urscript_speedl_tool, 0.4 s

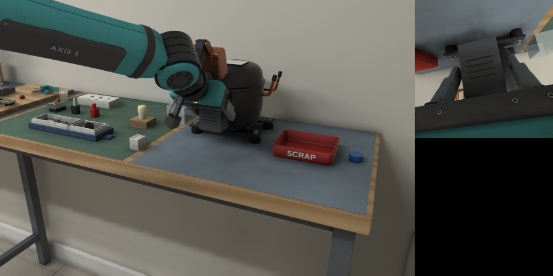R 14 259 814, 33 65 69, -90 0 43, 78. Camera 345, 0 37 93, 100 0 0

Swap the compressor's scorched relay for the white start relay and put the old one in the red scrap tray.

speedl(in_tool([0.000, 0.000, 0.000, 0.00, -0.01, 0.00]), a=5)
rq_move(162)
